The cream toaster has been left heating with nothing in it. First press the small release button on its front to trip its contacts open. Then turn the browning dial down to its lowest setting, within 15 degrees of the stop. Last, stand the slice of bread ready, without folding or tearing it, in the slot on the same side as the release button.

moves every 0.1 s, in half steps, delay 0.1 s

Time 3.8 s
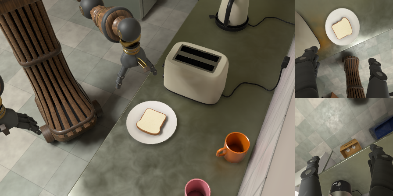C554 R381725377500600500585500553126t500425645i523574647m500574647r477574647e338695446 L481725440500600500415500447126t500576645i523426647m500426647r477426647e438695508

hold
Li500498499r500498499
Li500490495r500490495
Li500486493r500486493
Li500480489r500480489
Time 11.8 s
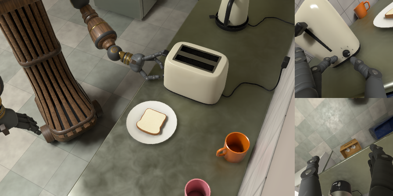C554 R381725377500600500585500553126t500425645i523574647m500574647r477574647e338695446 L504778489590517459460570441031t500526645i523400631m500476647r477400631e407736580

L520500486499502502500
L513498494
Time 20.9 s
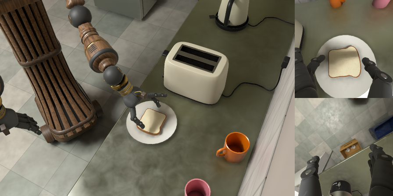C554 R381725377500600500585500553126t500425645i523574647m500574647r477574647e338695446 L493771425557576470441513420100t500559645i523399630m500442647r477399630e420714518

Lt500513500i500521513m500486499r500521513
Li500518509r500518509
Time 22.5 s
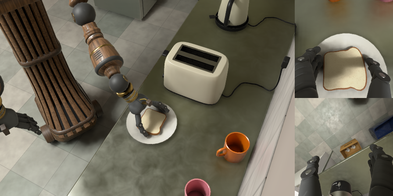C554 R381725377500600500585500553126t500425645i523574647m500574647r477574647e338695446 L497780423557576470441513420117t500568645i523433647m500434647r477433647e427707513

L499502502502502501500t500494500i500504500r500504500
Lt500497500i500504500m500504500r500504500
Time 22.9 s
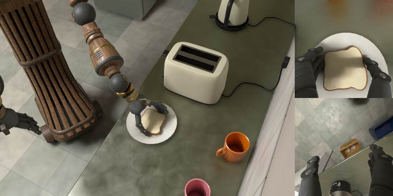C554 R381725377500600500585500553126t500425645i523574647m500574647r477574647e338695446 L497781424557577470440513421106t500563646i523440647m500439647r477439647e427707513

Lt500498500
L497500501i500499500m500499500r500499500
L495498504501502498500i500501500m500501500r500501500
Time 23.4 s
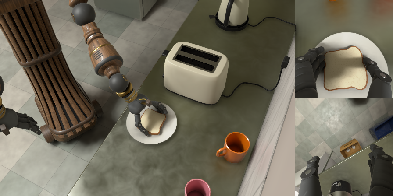C554 R381725377500600500585500553126t500425645i523574647m500574647r477574647e338695446 L497781424557577470440514422102t500561646i523442647m500442647r477441647e426708513

L475498527503512499500t500499500i500501500r500502500
L470496531504516498500i500501500m500501500
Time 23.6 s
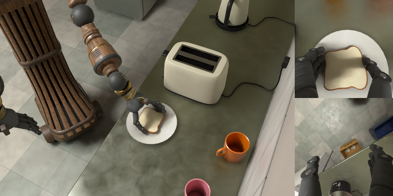C554 R381726377500600500585500553126t500425645i523574647m500574647r477574647e338695446 L494781426556577469437515424101t500561646i523443647m500442647r477442647e424712517

L469496533502516497500t500499500
L468496534501516498500t500499500i500501500
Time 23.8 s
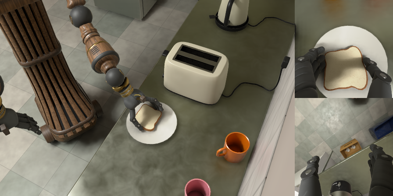C554 R381725377500600500585500553126t500425645i523574647m500574647r477574647e338695446 L491780430555577466432517428100t500561646i523443647m500443647r477442647e420718522

L469494533500516500500t500498500i500501500m500501500r500502500
L470492531499516502500
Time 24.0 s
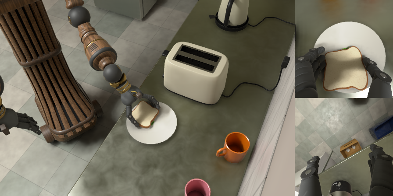C554 R381725377500600500585500553126t500425645i523574647m500574647r477574647e338695446 L487780433553577463428517432100t500560646i523443647m500443647r477442647e416722528

L473492530499514502500i500501500m500501500
L480494523500510500500m500502500
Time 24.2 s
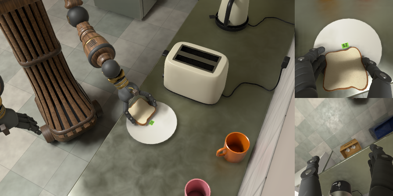C554 R381725377500600500585500553126t500425645i523574647m500574647r477574647e338695446 L484779437550577460424516437098t500559646i523444647m500443647r477443647e413726533

L487496513500506500500i500501500m500501500
L494496506499504502500t500501500i500499500m500499500r500499500
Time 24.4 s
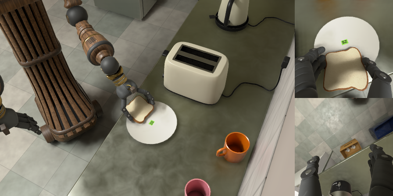C554 R381725377500600500585500553126t500425645i523574647m500574647r477574647e338695446 L482778439549577458422516439097t500559646i523444647m500444647r477443647e411728537

Lt500505500i500494500m500494500r500495500
L500498500t500507499i500491500m500491500r500492500
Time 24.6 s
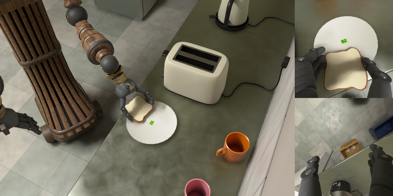C554 R381725377500600500585500553126t500425645i523574647m500574647r477574647e338695446 L482778439548577457421515440098t500559646i523444647m500444647r477443647e411729538

L500496500
hold
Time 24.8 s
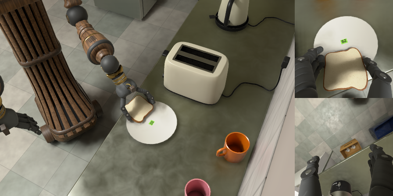C554 R381725377500600500585500553126t500425645i523574647m500574647r477574647e338695446 L482778439548577457421515440108t500563645i523438647m500438647r477438647e411729538

hold
hold
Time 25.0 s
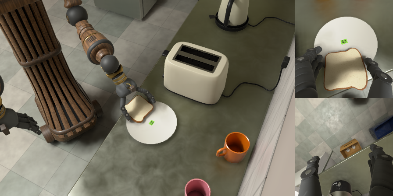C554 R381725377500600500585500553126t500425645i523574647m500574647r477574647e338695446 L482777439548577457421515440112t500565645i523436647m500436647r477436647e411729538

hold
L499484502t500501500
L499470502501502498500t500494500i500504500m500504500r500504500
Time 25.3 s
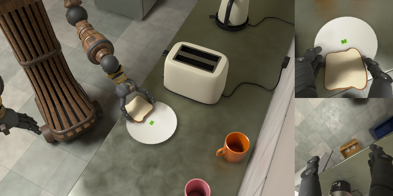C554 R381725377500600500585500553126t500425645i523574647m500574647r477574647e338695446 L482777439548577457421515440112t500566645i523436647m500436647r477436647e411729538

L494468506505510491500t500486500i500511500m500512500r500512500
L490474513509520485500t500488500i500511500
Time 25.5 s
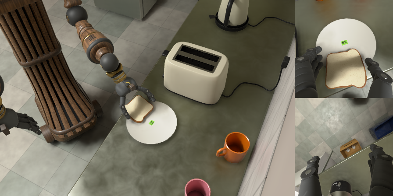C554 R381725377500600500585500553126t500425645i523574647m500574647r477574647e338695446 L482774439548577457421516441111t500565645i523436647m500436647r477436647e411729538

L489482514512526479500i500511500m500511500r500512500
L489488514513528478500t500495500i500511500m500512500r500512500
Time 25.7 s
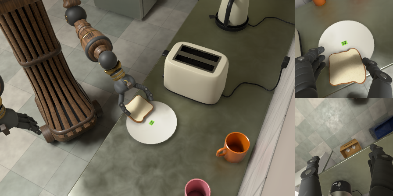C554 R381725377500600500585500553126t500425645i523574647m500574647r477574647e338695446 L481772440549576456418522447094t500556645i523444647m500445647r477445647e409730540

L487494513512528479500t500496500i500511500m500512500r500512500
L489494514512526479500t500494500i500511500m500512500r500512500
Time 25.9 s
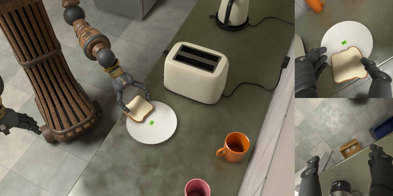C554 R381725377500600500585500553126t500425645i523574647m500574647r477574647e338695446 L479770442550574455415532457086t500554645i523450647m500450647r477451647e406731542

L489496514512526479500t500492500i500512500m500512500r500512500
L489496514512528479500t500491500i500512500m500512500r500512500
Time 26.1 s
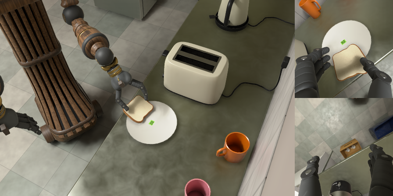C554 R381725377500600500585500553126t500425645i523574647m500574647r477574647e338695446 L478770443551572453414540468076t500552645i523456647m500458647r477458647e404732544

L487496513512528479500t500490500i500512500m500512500r500512500
L488496516512526479500t500490500i500512500m500512500r500512500
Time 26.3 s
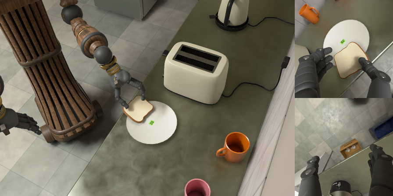C554 R381725377500600500585500553126t500425645i523574647m500574647r477574647e338695446 L477769445552570451415548479065t500547645i523463647m500465647r477465647e403733547

L489496514512526479500t500489500i500511500m500505500r500505500
L489498514512526479500t500488500i500506500m500506500r500505500
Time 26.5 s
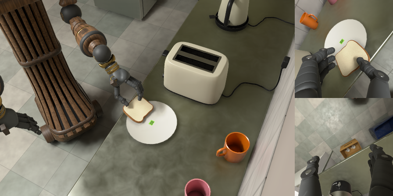C554 R381725377500600500585500553126t500425645i523574647m500574647r477574647e338695446 L476769446552568449417556490053t500542645i523470647m500471647r477472647e401733549

L489496514512526479500t500488500i500504500r500503500
L488498516514528480500t500488500
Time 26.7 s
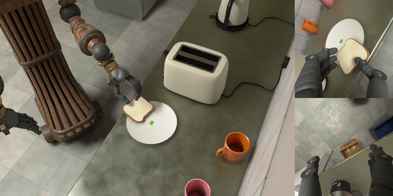C554 R381725377500600500585500553126t500425645i523574647m500574647r477574647e338695446 L474768448552567447422562501044t500536645i523476647m500474647r477474647e399734552

L489496514512528479500t500493499i500505499m500505499r500505499
L489498514512526479500t500497500i500501500m500501500r500501500
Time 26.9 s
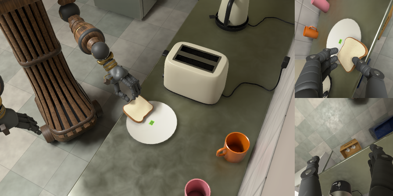C554 R381725377500600500585500553126t500425645i523574647m500574647r477574647e338695446 L473768449552566445427568512035t500529645i523477647m500477647r477477647e398735554

L489500514512526479500t500495498i500503499m500503499r500503499
L489502514512528479500t500498500i500498500m500499500r500499500
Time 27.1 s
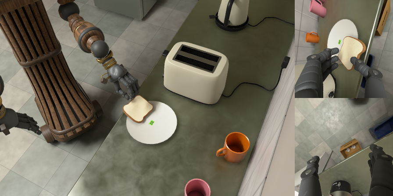C554 R381725377500600500585500553126t500425645i523574647m500574647r477574647e338695446 L472768450551564443433571520030t500526645i523479647m500478646r477478646e397735557

L489504514511528478500
L489512514511526478500
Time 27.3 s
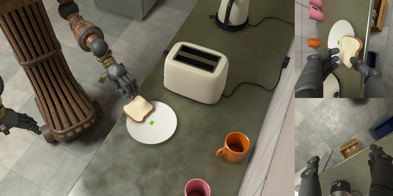C554 R381725377500600500585500553126t500425645i523574647m500574647r477574647e338695446 L471768452550563441443576533027t500524644i523479646m500479646r477479646e396736560

L490528513506522478500
L491542511502518478500
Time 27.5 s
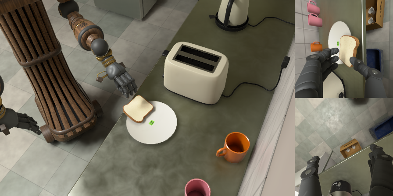C554 R381725377500600500585500553126t500425645i523574647m500574647r477574647e338695446 L470769454549561438454579541028t500524645i523478646m500478646r477478646e395736563

L493544508498512485500
L498536503495504492500
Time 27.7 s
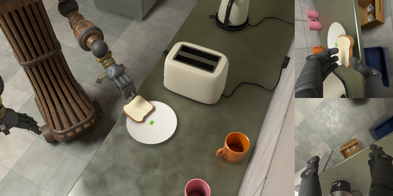C554 R381725377500600500585500553126t500425645i523574647m500574647r477574647e338695446 L469774455550558435463582545028t500524645i523477646m500478646r477478646e394736565

L500520500
hold
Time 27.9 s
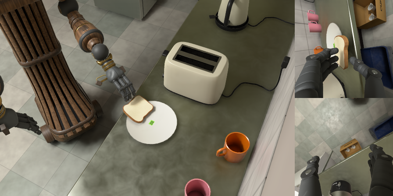C554 R381725377500600500585500553126t500425645i523574647m500574647r477574647e338695446 L468777455550555433467583544028t500524645i523477646m500478646r477478646e394736567

L500500500500500500500
hold
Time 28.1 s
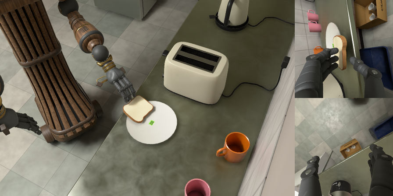C554 R381725377500600500585500553126t500425645i523574647m500574647r477574647e338695446 L468779455550554433467584543028t500524645i523477646m500478646r477478646e394736567

hold
L504502493
L509506485
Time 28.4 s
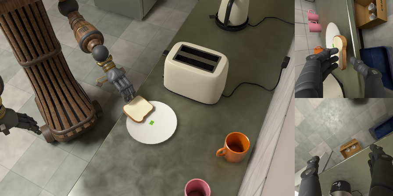C554 R381725377500600500585500553126t500425645i523574647m500574647r477574647e338695446 L468779455550554433467584544028t500524645i523477646m500478646r477478646e394736567

L515506479
L516506477
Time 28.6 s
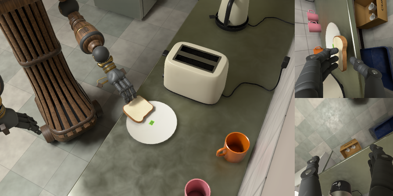C554 R381725377500600500585500553126t500425645i523574647m500574647r477574647e338695446 L469779454550554433467584543028t500524645i523477646m500478646r477478646e396736565

L516502477
L516500477
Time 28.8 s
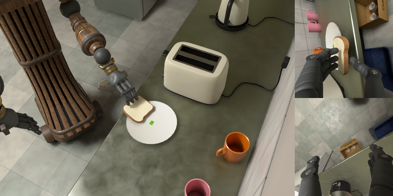C554 R381725377500600500585500553126t500425645i523574647m500574647r477574647e338695446 L471780451550555433467584544028t500524645i523477646m500478646r477478646e398736562

L514498480
L511498486t500497500i500504500m500504500r500503500
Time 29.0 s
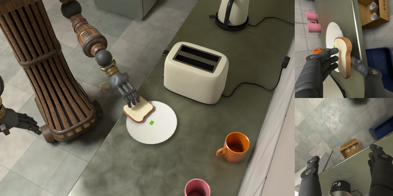C554 R381725377500600500585500553126t500425645i523574647m500574647r477574647e338695446 L473780449550555433467584543028t500524645i523477646m500478646r477478646e400736560

L507498492t500496500r500504500
Lt500496500i500505500m500504500
